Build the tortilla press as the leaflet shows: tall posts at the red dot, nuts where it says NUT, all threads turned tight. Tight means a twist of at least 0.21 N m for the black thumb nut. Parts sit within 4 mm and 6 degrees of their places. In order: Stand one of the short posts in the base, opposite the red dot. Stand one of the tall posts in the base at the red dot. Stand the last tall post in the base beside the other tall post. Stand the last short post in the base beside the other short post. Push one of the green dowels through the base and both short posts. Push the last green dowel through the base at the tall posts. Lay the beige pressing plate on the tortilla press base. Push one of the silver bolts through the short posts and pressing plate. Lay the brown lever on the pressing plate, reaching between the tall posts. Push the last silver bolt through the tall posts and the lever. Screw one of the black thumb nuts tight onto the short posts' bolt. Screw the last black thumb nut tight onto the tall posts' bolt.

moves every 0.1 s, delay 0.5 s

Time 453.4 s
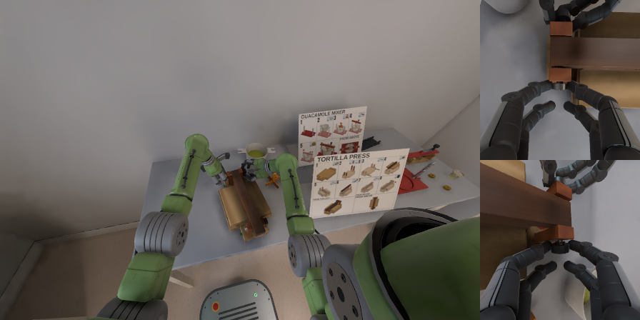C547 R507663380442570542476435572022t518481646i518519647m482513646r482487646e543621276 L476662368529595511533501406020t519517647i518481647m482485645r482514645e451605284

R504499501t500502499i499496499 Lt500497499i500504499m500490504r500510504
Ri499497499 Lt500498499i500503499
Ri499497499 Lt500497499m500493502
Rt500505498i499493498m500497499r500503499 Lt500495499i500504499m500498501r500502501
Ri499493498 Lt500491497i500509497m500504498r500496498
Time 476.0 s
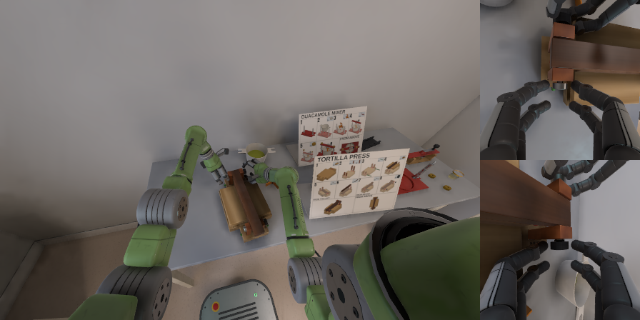C547 R508661380447559561480421558034t518475647i518525647m482525647r482475647e543632264 L477662369536593491531479407031t519524647i518476647m482477646r482523646e450598297

R499499500493501498500t500505500m500495500 L500500498507501502500t500495500i500505500
R499499499488500496500t500505500i500495500m500495500r500506500 L501500497512500504500t500495500i500505500m500504500r500496500
R499498500480500494500t500505500i500495500m500495500r500505500 L500500496522500507500t500495500i500505500m500504500r500496500
R499497501472500491500t500505499i500494498m500493498r500507498 L500500495530500510500t500499500i500501500m500504501r500496501
R499497501467500488500t500516493i500476490m500477490r500524489 L501500495535500512500t500492497i500512496m500510497r500490497
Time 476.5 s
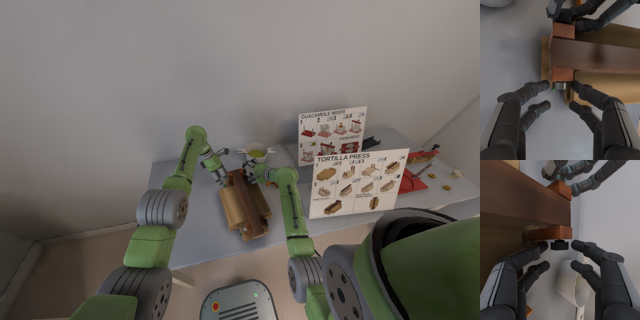C547 R508661380447559560480422559033t518476647i518525647m482524647r482476647e543631265 L477662369536593492531480407030t519523647i518477647m482478646r482523646e450598297

R499497502464500487500t500526486i500463479m500465479r500536479 L501500496538500513500t500478489i500532483m500529485r500471485
R499497503465500488500t500524488i500467483m500473485r500527484 L500501497537500513500t500469482i500543472m500538474r500461474
R499498503468500488500t500522490i500469485m500482491r500517491 L499502498535499512500t499475487i500534480m500522486r500478486
R499498502473500490500t500519492i500472488m500486494r500514494 L500502498530499509500t499481492i500527487m500512494r500487494
R499497501480500493500t500518492i500474489m500487494r500512494 L500501497523500507500t499479491i500530485m500515493r500484492
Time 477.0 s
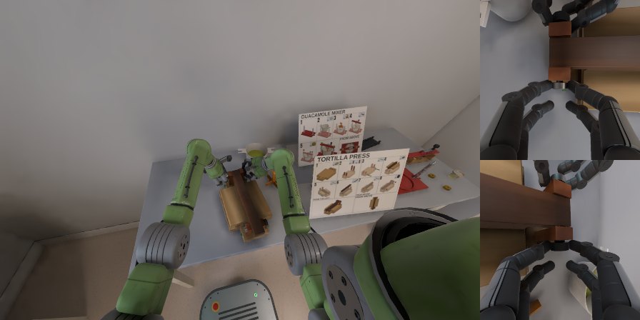C547 R508662380454581536474449582022t518481647i518519646m482516646r482485646e542624278 L477662369524593527531519407021t519518647i518481647m482484647r482517647e452611280

R500497500488500496500t501517493i500476490m500488495r500511495 L500500497514500505500t500477490i500533483m500518491r500482491
Rt501516494i500479492m500491496r500509496 L500500498507500502500t500480491i500529486m500514493r500485493
Rt501514495i500481493m500493497r500507497 Lt500482493i500525489m500511495r500489495
Rt500512496i500483494m500495498r500505498 Lt500489496i500515494m500502499r500498499
Rt500511496i500485495m500497499r500503499 Lt500493498i500511497m500497502r500503501
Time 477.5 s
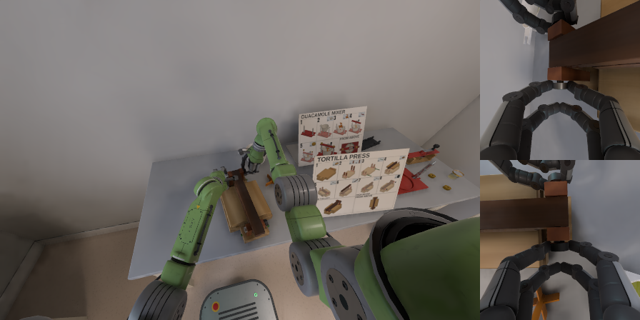C547 R508662379472595484469507595020t518482646i518518646m482506642r482495642e536601310 L477662369508565575522573435017t518516646i518483646m482495641r482505642e452629249

Rt500509497i500487496m500499500r500501500 Li499510497
Rt500507498i500491497m500502501r500498501 Lt500493498i499510497m500497501r500503501
Rt500505498i500493498m500501500 Lt500495498i500507497m500499500r500501500
R500499499501501500500t500502500i500498500m500499500r500501500 L500499498499500500500t500498499i500502499m500500499r500499500
R500499499503501500500t500500499i500501500m500499500r500501500 L500499499497500499500t500501500i500499500r500499500
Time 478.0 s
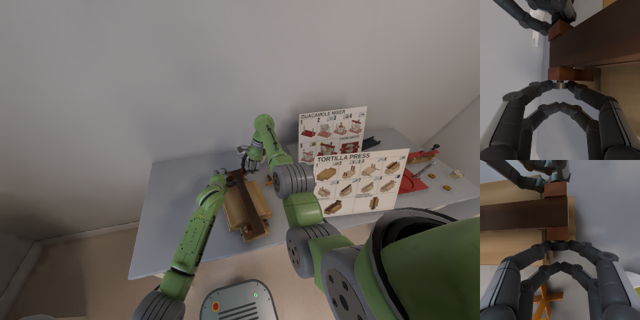C547 R508662379475594478469514594021t519482647i518518646m482507643r482495643e535596317 L477662369506558581519579442018t518517646i518483646m482494642r482506643e451632244

R500499498507500502500t500499500i500501500m500501500r500500499 L499499499493500498500t500501500i500499500m500499500r500501500
R500499498512500504500t500498499i500502499r500498499 L499498500487500496500t500502500i500498500m500498500r500502500
R501500497520500507500t500498500i500502500m500503500r500497500 L499498501478500493500t500502500i500498500m500497501r500503500
R501500496527500509500t500494500i500506500m500510501r500490502 L500498501470500490500t500506500i500495500m500491502r500508501
R501501495533500511500i500505500m500513502r500486503 L500497502465500488500t500505500i500496500m500489502r500510502
R500501495536500512500t500497500i500503500m500512502r500487503 L499497502462500487500m500489503r500510503
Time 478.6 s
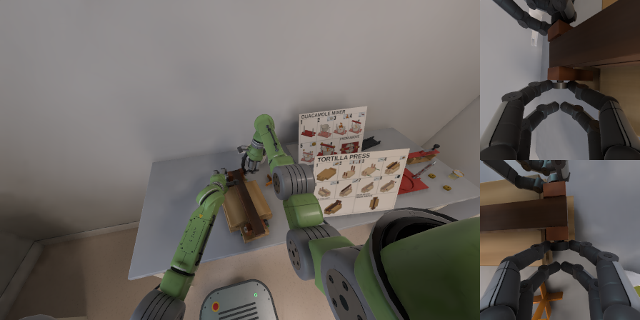C547 R508662380474594480469512594023t518480647i518519647m482508644r482493644e535596316 L477662369506560580520578440021t519518647i518481647m482492643r482508643e451632245

R501501496535500512500t500501500m500508502r500490502 L498497502463500488500r500508502
R500501497532500511500t500501500m500505501 L498498502465501489500t500499499m500496501
R500502497527500509500 L498498501471501490500t500499500
R500502498521500506500r500498500 L498498501478500493500t500499500m500498500
R500501498514500504500 L499498500486500496500
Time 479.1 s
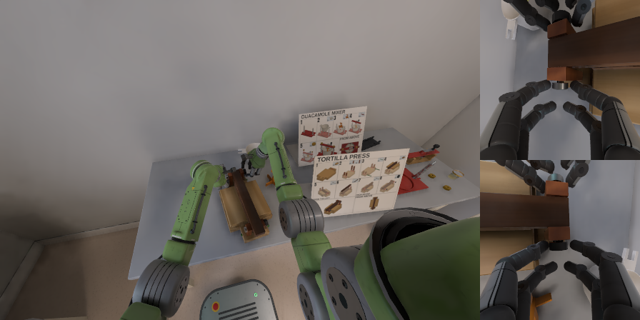C547 R508662380462591517471471591034t518475647i518524647m482516645r482486645e540613293 L477662369517586549529543414031t519524647i518477647m482485645r482515644e453621264

L500497499494500498500
R500500498502500501500
R500499498
hold
Rt500506500i500495500m500496500r500505500 L500499499501500500500t500495500i500506500m500504501r500496501
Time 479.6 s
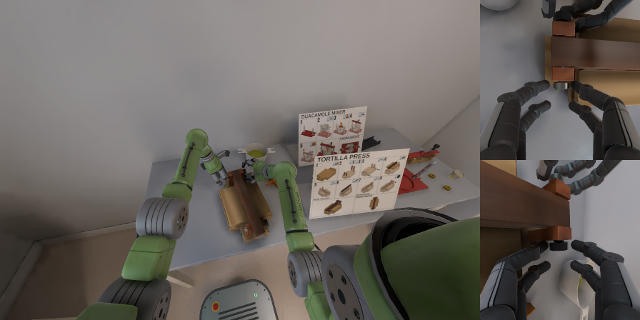C547 R508661380449563558479425563034t518475647i518525647m482524646r482476647e543628266 L477662369534594496531485406032t519524647i518476647m482478646r482523646e451599294

R500500498499500500500 L500500498502500500500
R501500498495500499500t500506500i500495500m500496500 L501500498505500502500t500495500i500506500m500505500r500496500
R500499498491500497500t500505500i500495500m500496500r500505500 L501499497509500503500t500495500i500505500m500506500r500494500
R499498500485500495500t500501500i500499500m500496500r500504500 L501499497517500505500t500488496i500516494m500517494r500484494
R499497501477500492500t500508497i500490496m500491497r500509497 L500500496525500508500t500476488i500534481m500533482r500467482
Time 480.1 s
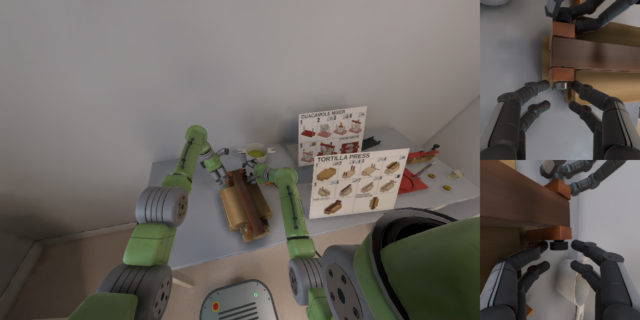C547 R508661380447559562481421558034t518475647i518525647m482525646r482475646e543629264 L477662369535593491531479407032t519524647i518476647m482477646r482523646e451596298

R499497501470500490500t500520491i500472487m500475488r500525488 L501500496531500510500t500474486i500539476m500534479r500466479
R499497502467500489500t500528485i500461478m500466480r500535479 L501500496535500512500t500480490i500532483m500518489r500482490
R499497502466500489500t500525488i500466483m500476487r500524487 L500501496536500512500t500479491i500532484m500518491
R499498502468499489500t500523490i500469486m500484493r500516493 L500501496535500511500t500480491m500517491r500483492
R499497502470499489500t500520491i500473488m500488495r500512495 L500502496533500510500t500481492i500530486m500516493r500484493
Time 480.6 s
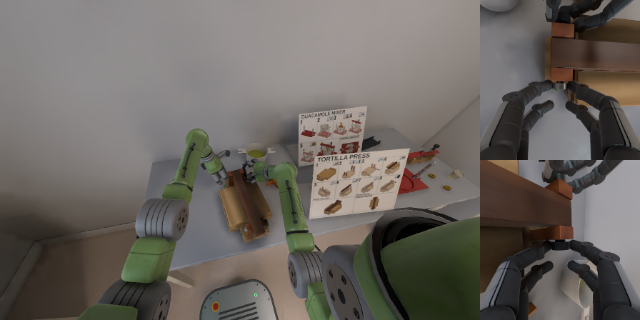C547 R508662379450568554478430568024t518481647i518521647m482519646r482482647e543627268 L477662369531595504531494405020t519517647i518482647m482485646r482515646e451602289

R500497501475500491500t500519492i500475489m500490496r500510495 L500502496527500509500t500482492i500528486m500514493r500486493
R500497501481501493500t500517493i500477491m500492496r500508496 L500501497521500507500t500483493i500527488m500513494r500487494
R500497501489500496500t500514495i500481493m500495498r500505498 L500501498513500504500t500485494i500524489m500511494r500489495
Rt500513495i500483494m500497499r500503499 L500501498506500502500t500486495i500523491m500509496r500491496
Rt500512496i500484495m500499500r500501500 L500500498t500487495i500521491m500508496r500492496
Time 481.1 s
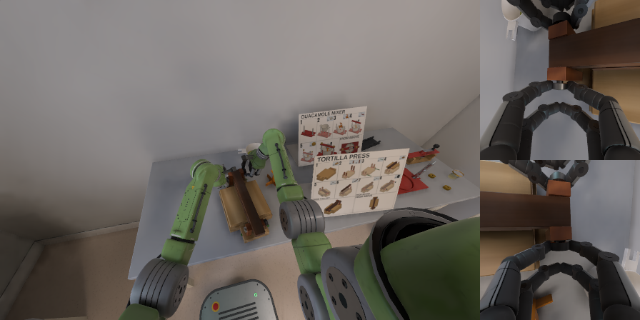C547 R508662379465593506469483594019t518483646i518518646m482506641r482495641e538608299 L477662369513580559526554420017t519516646i518483647m482495642r482505642e452622257

R501498498500501500500t500511496i500486496m500500501r500500499 Lt500488495i500520492m500506497r500494497
Rt500510496i500487496m500501500r500499500 Lt500489496i500518493m500505498r500496498
R500499499t500508497i500489497m500503501r500497501 Li500516493m500504498
Rt500507498i500491497 Lt500491497i500515495m500503499r500497499
R500499499501500500500t500503499i500496499m500501500r500499500 L500499498499500499500t500496499i500507498m500502500r500498500
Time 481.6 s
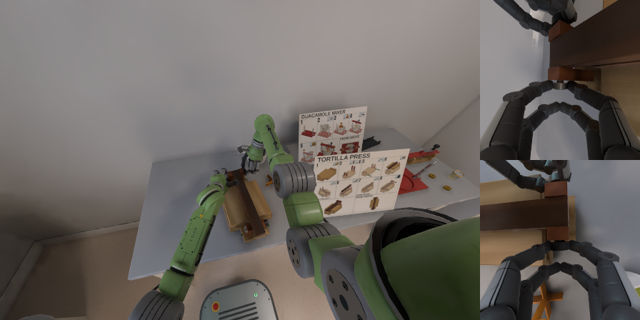C547 R508662379475594477469514594020t518482647i518519646m482506642r482494642e535594317 L477661369506558581519579442018t519516646i518483647m482494643r482506643e451630244

R500499499502500500500t500500499i500501500m500499500r500501499 Lt500500499i500500501m500501500r500499500
R500499498505500502500t500499500m500499500r500501499 L499499499495500498500t500501500i500499500m500499500r500501500
R500499498510500504500t500499500i500502500m500501500r500499500 L499499500490500497500t500501499i500499499m500498499r500502499
R501500497517500506500t500498500i500502500m500502500r500498500 L499498501482500494500t500502500i500498499m500498499r500502499
R501500496525500508500t500496500i500504500m500504500r500496500 L500498501473500491500t500503500i500496500m500496500r500504500
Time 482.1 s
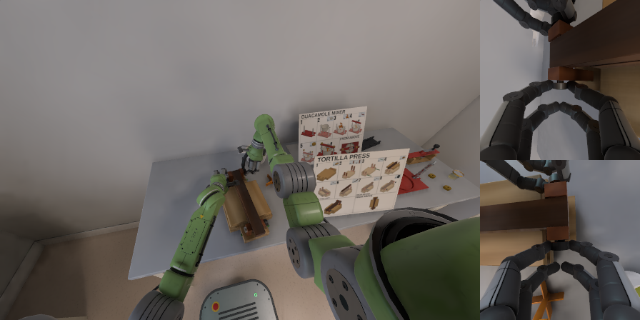C547 R508662379474594477469514594021t518482647i518519647m482509643r482492643e535595317 L477662369506558581519579442018t519517647i518483647m482494643r482506643e451630244

R500500496530500510500t500494500i500505500m500511502r500489503 L500497501467500489500t500506500i500495500m500489502r500511502
R500500496533500511500t500496500i500503500m500512503r500487504 L499497501464500488500m500488503r500512503
R501501496534500512500m500511503r500488504 L499497502463500488500t500504500m500489503r500511503
R500502496533500511500m500507502 L498497502465501488500t499500500m500493502r500507502
R500502497530500510500 L498498502468501489500t500498500
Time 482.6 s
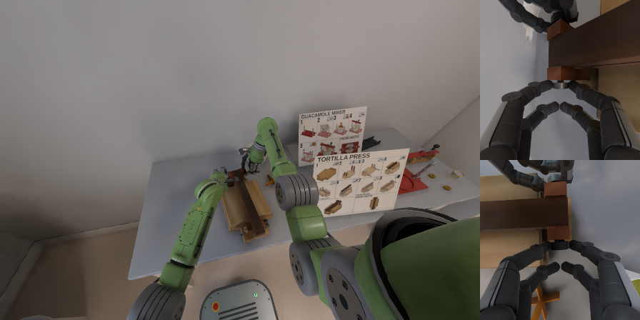C547 R509662379470595492469498595026t518480647i518522647m482509643r482491643e537601308 L477662369509569572523569431023t519520647i518481647m482492643r482508643e452627250

R500501498524500508500m500502500r500498500 L498498501475500492500t500498500
R501501498518500506500 L499497501482500494500
R500501498510500504500m500501500 L500498499490500497500m500499500r500501500
Rr500499500
hold
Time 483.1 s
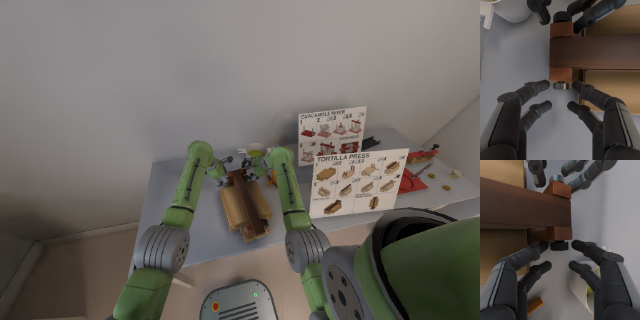C547 R508661380453577543475442577035t518475647i518526647m482523646r482477647e542621276 L477662369527595519531510406033t519525647i518476647m482479646r482521646e452607281

R500499498
Rt500504500i500496500m500497500r500503500 Lt500497500i500504500m500503500r500498500
R500499499500500499500t500506500i500494500m500495500r500505500 L500499499501499500500t500495500i500506500m500505500r500496500
R501499499499499498500r500505500 L501499499502498501500t500495500
R500498499495499497500t500506500i500494500m500495500r500505500 L501499498506498502500t500495500i500506500m500505500r500496500
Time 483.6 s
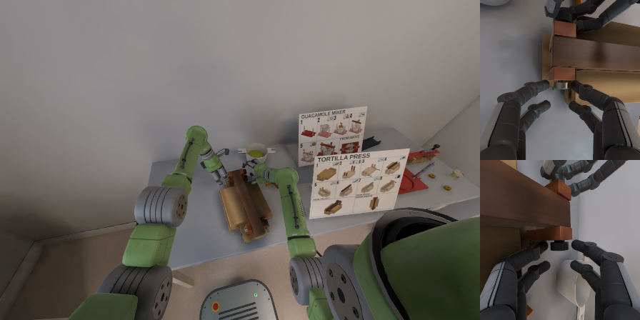C547 R508662379447559561481421559035t518475647i518526647m482524647r482475647e543628263 L477662369535593491531479407031t519524647i518476647m482477647r482523646e451595297

R499498500489499495500t501502499i500497499m500499499r500502499 L501499497512499504500t500495500m500505500r500496500
R498498501480499493500t501516494i500477491m500480492r500521492 L501500496521500507500t500499500i500501499r500496500
R499497501473499491500t500527486i500461478m500465480r500536480 L501500496528500510500t500492497i500514495m500510496r500490497
R499497501469500489500t500529485i500460476m500465479r500535479 L501500496532500512500t500479490i500533483m500527485r500473486
R499497502468500488500t500527487i500463480m500478488r500522488 L500500496534500512500t500483492i500528487m500522489r500479489
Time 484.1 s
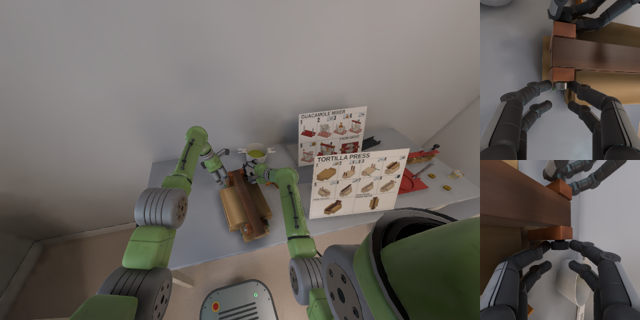C547 R509662379447560561480422559026t518479647i518521647m482521647r482479647e543628264 L478662369535593493532481407023t519520647i518481647m482480647r482520646e451596296

R499498502468500488500t500523490i500470486m500485493r500515493 L500501496535500512500t500482493i500526488m500514494r500486494
R499498501469500489500t500521491i500473488m500487495r500513494 L500501496533500512500m500511496r500489496
R499498502471500490500t500519492i500475490m500489496r500511495 L500502497531500511500t500478491i500530485m500515493r500485493
R499498502477500491500t500516494i500477492m500492497r500508497 L499503499525500509500t499482493i500527488m500510495r500489495
R499498501484499494500t500514495i500480493m500494498r500505498 L499504500518499506500t500486494i500521491m500506497r500494497
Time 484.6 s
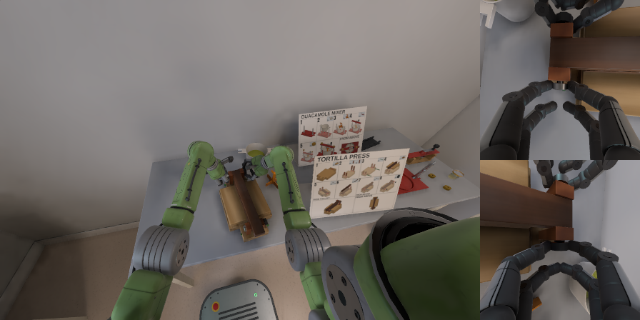C547 R508662380456584532471452583019t518482646i518517646m482505640r482495641e541617282 L478662369521593531533523408018t519517646i518483647m482493643r482508643e453610273

R500499500492499497500t500512496i500483494m500497499r500503499 L499505500510499503500t500495498i500509496m500497501r500503501
R500499499t500510496i500486495m500501500r500500499 L500504499t500496499i500508498m500496502r500504502
Rt500508497i501489497m500503501r500497501 Li500509497r500503501
Rt500506498i501491498m500505502r500495502 Lt500492497i500515494m500503499r500497498
Rt500505498i501492498m500505502r500495502
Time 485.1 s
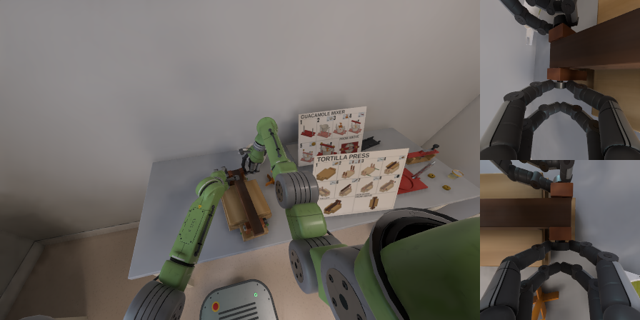C547 R509662380473595484467506594020t518482646i518518646m482506642r482494642e536596314 L478660369506565576522573435014t519515646i518485647m482495642r482506643e452625248

R499500499500500500500i501492498 Li500514495m500503499r500497499
Rt500504498i501494498m500501500r500499500 Lt500495499i500510497m500501500r500499500
R500499499501500500500t500502500i500498500m500499500r500501500 Lt500499500i500503499m500499500r500500501
R500499499503500501500t500499500i500501500m500498499 L499503499497500499500t500501500i500499500m500499500r500501500
R500499498507500502500i500502500m500500499r500500499 L499502500492500498500t500502500i500499500m500498500r500502500
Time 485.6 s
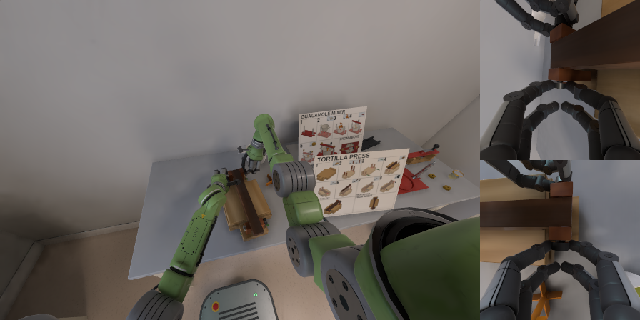C547 R509661380475594477466514593021t519482647i518519647m482509643r482492643e535594318 L478661369504558581521579443016t518515646i518483647m482492644r482509644e451628245

R500500498512500504500t500498500i500502500m500501500r500499500 L499502501486499496500t500503500i500499500m500497500r500503500
R500500497520500507500t500498500i500502500m500503500r500497500 L499501501477499492500t500503500i500499499m500497500r500504500
R501500496527500510500t500494500i500505500m500509501r500491501 L499499501470500489500t500507500i500496499m500490501r500508501
R501500495531499512500t500495500m500511502r500489502 L499497501466500488500i500496499m500489502r500510502
R501500496533499512500m500510502r500490502 L499497501465500487500t500504500m500489502r500509502
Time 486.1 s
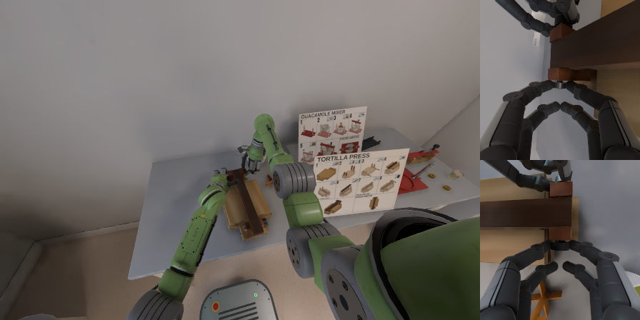C547 R509662380474595480467511594024t519480647i518521647m482511644r482489644e535596314 L478661369505560580521578441019t518516646i518481647m482493643r482508643e451627246

R501501497533500512500i500500499m500507502r500493502 L499497502465500487500i500499500m500492502r500507502
R500501497532500512500t500500499r500496501 L498498502466501488500i500501500
R500501497528500511500 L498498502470501489500r500503501
R501501498522500508500 L498497502477500492500
R501501498515501505500m500501500r500499500 L499497500485500495500
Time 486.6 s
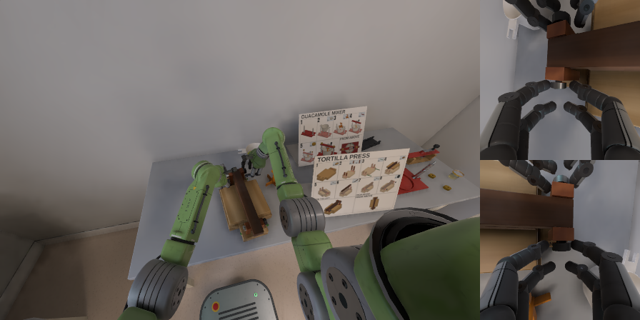C547 R508662380462591515467471590034t519475647i518525647m482517645r482483645e540611293 L478662369515585550531544415030t518523646i518477647m482485644r482516644e453617262

Re501532493 Le497509515
R500500498502500501500 L500498498499500499500
hold
L500498500
R499499499
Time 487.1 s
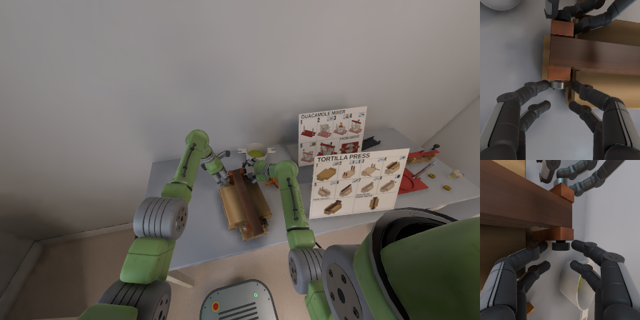C547 R509661380447564556477426563035t519475646i518525646m482524647r482476647e543626267 L478662369534594498533486407031t518524646i518476646m482477646r482523646e451596293

hold
hold
R500499500 L500500500
R500499502 L500500502
hold
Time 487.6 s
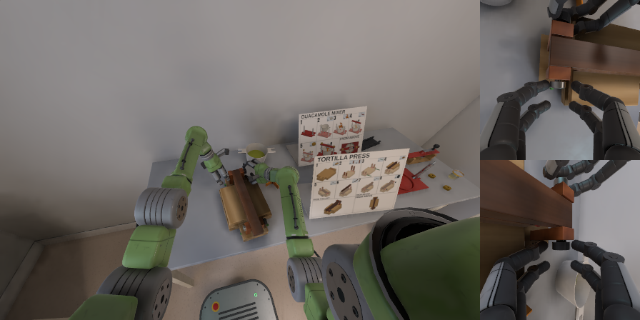C547 R509662380446559560479421558035t519475646i518525646m482525647r482475647e543634265 L478662369536593492533479408031t518524646i518476647m482477646r482523646e451596297

R500500500
hold
hold
hold
hold
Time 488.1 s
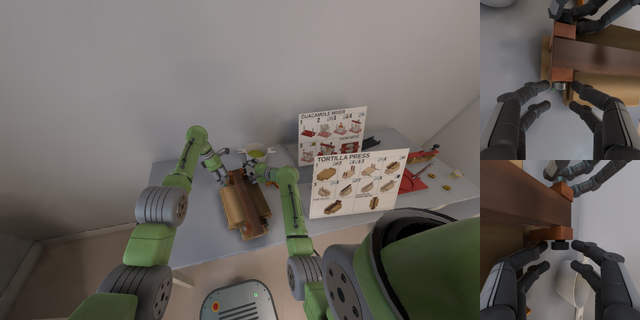C547 R509661380446559560479421558035t519475646i518525646m482525647r482475647e543634266 L478662370536593492533480408031t518524646i518476647m482477646r482523646e451595297

R500499499499501501500t500504500i500496500m500495500r500505500 L499499499501501500500t500496500i500505500m500504500r500496500
R500499499497501501500 L499499499504503501500
R500499499493501499500t500504500i500496500m500495500r500505500 L500499499508502502500t500496500i500505500r500496500
R499498500488501496500t500504500i500496500m500495500r500505500 L501500497512501504500t500496500i500505500m500504500r500496500
R498497500481500493500t500504500i500496500m500496500r500504500 L500500496520500507500t500499500i500504500m500504500r500496500
R499497500474500491500t500504500i500501500 L500500495528500509500i500501499m500500501r500500501
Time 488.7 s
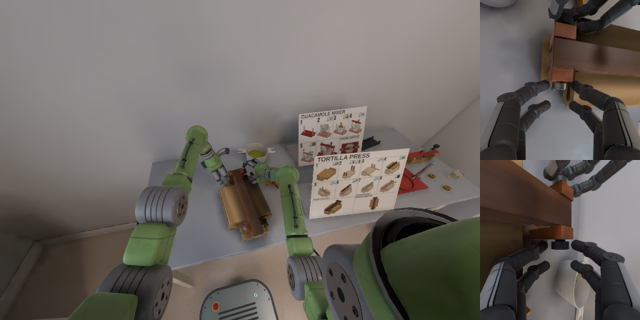C547 R509662380446559560479421558035t519475646i518525646m482525647r482475647e543634266 L478662370536593492533480408031t518524646i518477647m482477646r482523646e451595298

R499498501468500489500t500512495i500481493m500482492r500518492 L501501495535500511500t500486495i500522491m500519492r500481492
R499498502464500487500t500525487i500462479m500464479r500536479 L501501495539500513500t500471485i500540476m500537477r500463477
R499497502464500486500t500530483i500454471m500460472r500540472 L501501495538500513500t500465479i500547466m500543468r500457468
R499498502467500487500t500526486i500460476m500474483r500526483 L501501496535500512500t500468481i500544469m500530478r500470478
R499498501473500490500t500524488i500462480m500477486r500524486 L500503498529499510500t500469483i500544471m500528482r500471482
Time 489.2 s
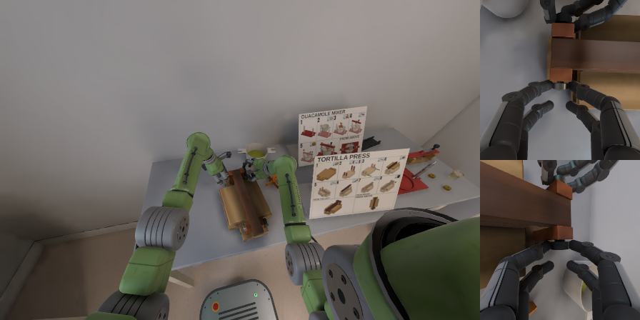C547 R509662380450574546476438574024t519480646i518521647m482518647r482482647e543630273 L478662370528595514531505405022t518519647i518482647m482483646r482517646e452603287

R500498501480500493500t500523489i500464482m500479488r500522488 L500504499523499507500t500471484i500543472r500472482
R500498500488500495500t500522490i500466483m500480489r500521489 L500502498515500504500i500544471
Rt499521491i500467484m500480490r500520490 Lt500471485i500543472
R500498498t499520492i500468485m500482491r500518491 Lt500472485i500542473m500527482r500473482
Rt500519492i500470486m500483491r500516491e500511502 Lt500475488i500538478m500523486r500477486e501524504
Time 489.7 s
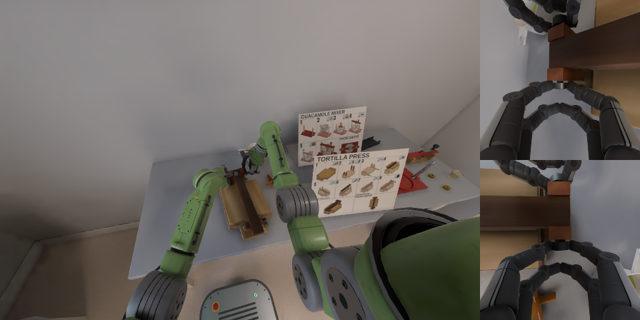C547 R509662380471595489469502595019t519483645i518519646m482505641r482495641e537603311 L478661370509568573522570432016t519516645i518483646m482495640r482505641e452626250

Rt500517493i500473488m500485492r500514492 Lt500482492i500530485m500516492r500485492
Rt500515494i500476490m500489494r500511494 Lt500488496i500522491m500507497r500493497
Rt500513495i500479492m500491496r500509496 Lt500489497i500521492m500506498r500494498
Rt500511496i500480493m500493497r500507497 L500501499500500501500
Ri500482493m500494497r500506497 Lt500486495i500524490m500510496r500490496
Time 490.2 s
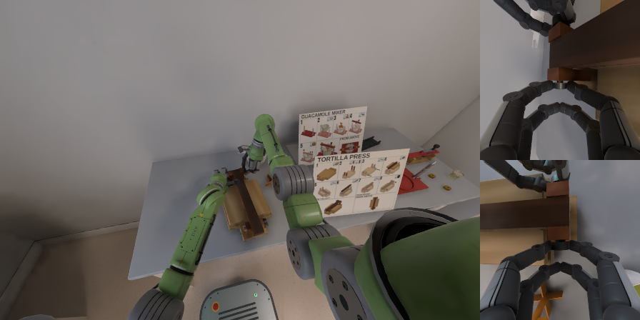C547 R509662380475594478469513594020t518483646i518519646m482505642r482495642e535598317 L478661370507558581519579441016t519516645i518483646m482495641r482505641e451629245

Rt500510497i500483494m500495498r500505498 Lt500484493i500526488m500512494r500488494
R501499499i500484494m500496498r500504498
Rt500509497i500485495m500497499r500503499 Lr500488493
Rt500508497i500487496m500498499r500502499 Lt500484493i500527487m500513493r500487493
R500499499t499507498i500489497m500499500r500500499
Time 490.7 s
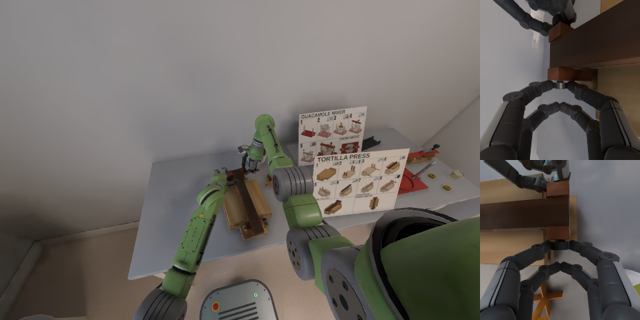C547 R509662380475594479469513594021t519482646i518519646m482506643r482494643e535599317 L478661370506558581519579442018t519517646i518483647m482494642r482506643e451635246

Rt499506498i500490497m500501500r500499500
Rt500504498i500493498 Lt500489496i500519492m500508496r500492496
Rt500501499i500498499r500501500e500507499 L500501499499500499500t500497499i500506498m500503499r500497499
R500499499502500501500t501500500i500501500 L500500499497500499500t500501500i500499500m500499500r500501500
R501500498507500503500t500499500i500501500m500501500r500499500 L500500500492500498500t500502500i500499500m500499500r500501500
R501500497513500504500t500498500i500502500m500502500r500498500e506525474 L500500501486499496500t500502500i500499500m500498500r500502500
R501500496521500507500t500497500i500502500m500503500r500497500 L499499501477499493500t500503500i500499500m500498500r500502500
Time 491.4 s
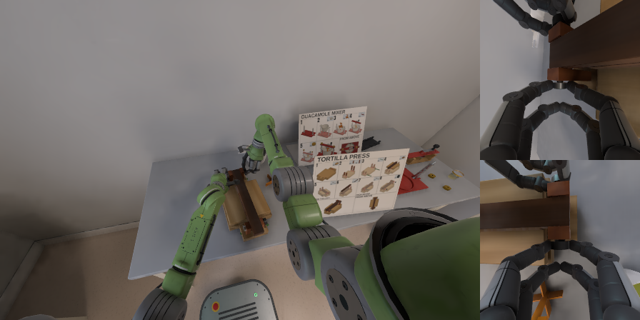C547 R509661380475594479469513594022t518482647i518520647m482507643r482493643e535599317 L478661370506558581519579442017t519516646i518483647m482495642r482505642e451635246

R500500496529500510500t500494500i500506500m500510501r500490501 L499498501469500490500t500506500i500496499m500491501r500509501
R500500496534500512500m500512502r500487502 L499496502463500488500t500507500m500488502r500512502
R501501496537500512500t500498500i500503500m500512503r500487503 L499497503460500487500i500498500m500488503r500512503
R501501496536500512500i500499500m500508502r500491502 L498497503462501487500t500501500m500491502r500508502
R501502497533500511500m500505502 L498497502465501488500t500499501m500495502r500505502
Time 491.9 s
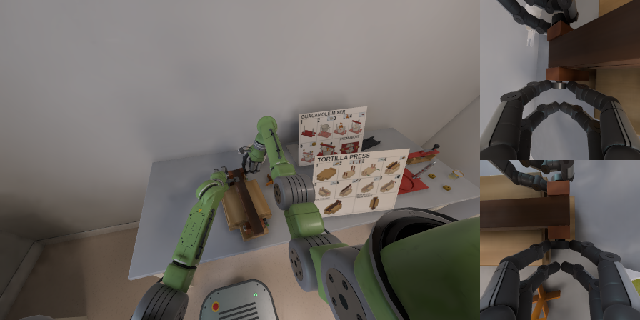C547 R509662380472595488469503595025t519480647i518521647m482509643r482492643e537605311 L478662370508567574522571434023t519518646i518479647m482493643r482508643e452632250

R500501498526500508500r500497501 L498498501472500491500m500497501r500503501
R500501498519500506500 L499497500480500494500
R500501498512500504500m500501500 L499498499489500496500
hold
hold
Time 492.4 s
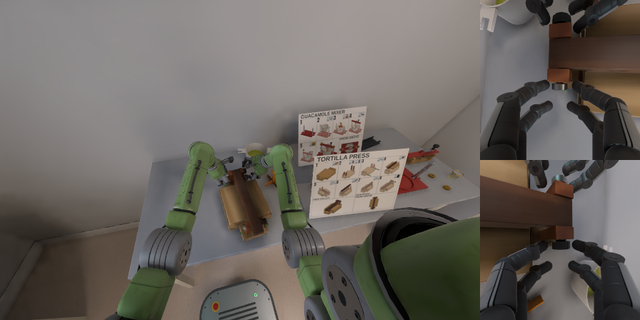C547 R509661380454579541474444579035t519475647i518526647m482522646r482478646e542629279 L478662370526594521531513406033t518525646i518476647m482480645r482520645e452612281

Le500510502
L500499499500500500500
hold
hold
hold
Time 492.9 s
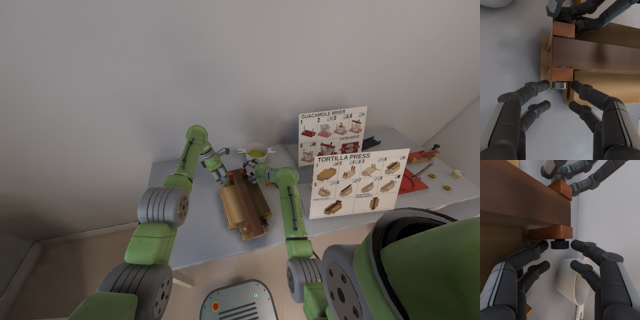C547 R509661380447558562481421558033t519475647i518525647m482525647r482475647e543636264 L478662369536593491530479407031t518524647i518477647m482477646r482523646e451597298

R500499498499501500500t499505500i500495500m500495500r500505500 L500499499501501501500t500495499i500505499m500504500r500496500
R499499499497501500500r500506500 L500499499503502501500t500494499
R499498499493500499500t500505500i500494500m500495500 L500499499508501502500t500494500i500506500m500504500r500496500
R499498500488500497500t500505500i500495500m500495500r500505500 L500500498513500504500t500496500i500504500m500504500r500496500
R499498500480500493500t500516494i500477491m500478491r500522491 L500500496522500507500t500501500i500499500m500504500r500496500
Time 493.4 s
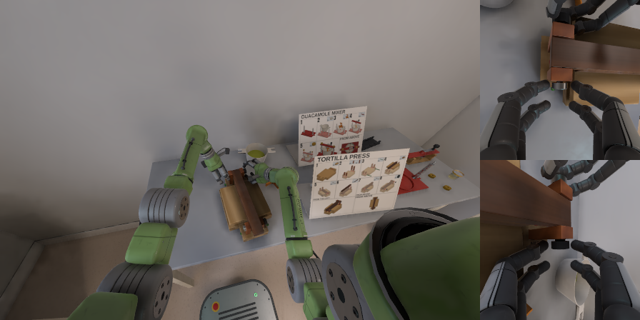C547 R509662380447558562481421558033t519475647i518525647m482525647r482475647e543636264 L478662370536593491530479407031t518524647i518477647m482477646r482523646e451599298

R498498501472500491500t500530484i500459475m500460476r500539476 L501500495530500509500t500487495i500519492m500518493r500482493
R499497502464500488500t500532481i500454469m500460472r500540472 L502501495538500511500t500473486i500538478m500536479r500464479
R499497502460500487500t500526486i500463479m500478486r500522486 L501501495542500513500t500464478i500549464m500544466r500456466
R499497502462500487500t500522489i500470485m500484491r500516491 L500501496541500513500t500468481i500546468m500532476r500468476
R499498501466500488500t501520490i500473487m500486493r500514493 L500501497537500512500t500469483i500545471m500530480r500470480
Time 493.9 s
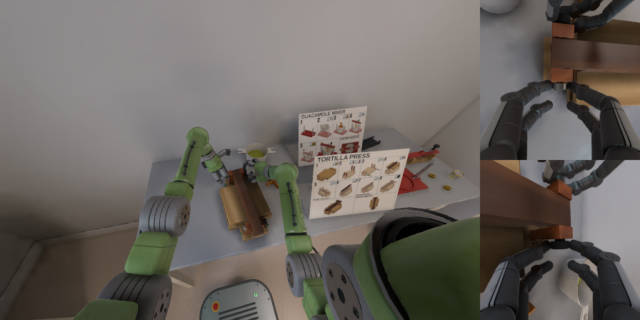C547 R509661380449565556480428566025t518480647i518521647m482519647r482481647e543634268 L478662370532595500530490405022t518519647i518481647m482481646r482519646e452603292

R500498501474500490500t501519491i500474488m500487494r500513494 L500502500529499509500t499470484m500528482r500472482
R500498501482500493500i500474489m500488494 L501503500521499506500i500543473
R500498500491500497500r500513493 L500501499512500504500t500474486i500541474m500526483r500474483
Ri500475489 Lt500475488i500540477m500524485r500476485
Lt500476488i500538478m500523486r500477486
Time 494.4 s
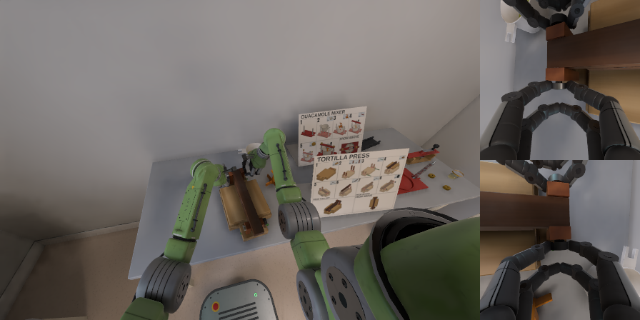C547 R509662381465593505471484594019t518482646i518518645m482505641r482495641e539613301 L478662370515580559525554420019t519516645i518481647m482495640r482505640e453627259

Lt500482492i500531485m500516492r500484492
L500500499t500488496i500522491m500508497r500493497
Lt500491497i500517493m500503499r500497499
L500501499i500517494m500503499r500497499
Lm500504498
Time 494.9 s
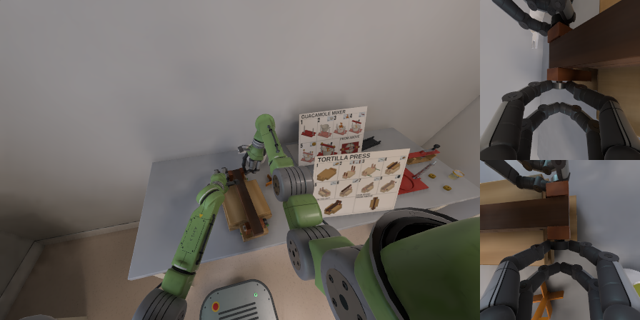C547 R509662380474594478471514595020t519482646i518518645m482506641r482495641e535599316 L478661370507559581518579441016t519514645i518482646m482495641r482505641e451634245

Ri500476490m500488494r500512494 Lm500504499
L501501500t500489496i499520492m500506497r500494497
Lt500487495i499522491m500508496r500492496
Lt500486495i499524490m500510495r500490495
Rt500510496i500487495m500494497r500506497 Lt500493498i500513496m500505498r500495498
